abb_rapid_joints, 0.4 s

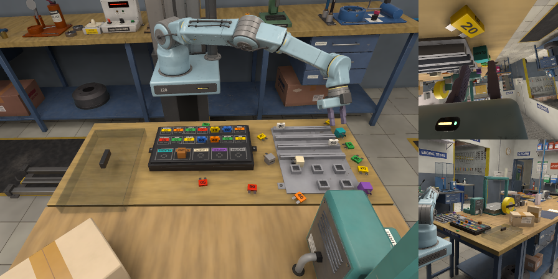R joints -48 77 41 49 113 -70 -73, 498 641 907, 60 12 -79, -22 98 -2, 33. Torso joints 584. Base. Camera 1229 185 1485, -75 -3 -66, 1 100 -5
MoveAbsJ [-48.5,76.5,41.1,48.7,113.1,-69.9,-73.1], vmax, fine, tool0;
g_MoveTo 33.4;
Set_torso [584.3];
Set_base [0.0,0.0,0.0];

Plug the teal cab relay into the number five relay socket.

MoveAbsJ [-48.4,76.6,41.1,48.8,112.9,-69.1,-72.5], vmax, fine, tool0;
Set_base [0.0,0.1,0.0];
